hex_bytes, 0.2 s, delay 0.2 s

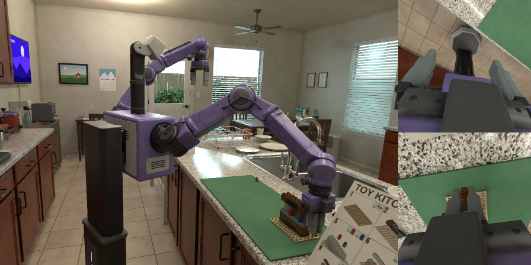R 390 452 806, 0 100 0, -95 0 -31, 14. L 1 -3 1517, 0 100 0, 66 0 -75, 94. Base. Camera 523, 1 18 98, 100 -3 0

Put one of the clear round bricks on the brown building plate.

6B07AB6D6800800800FFF800800800800800800000800800800
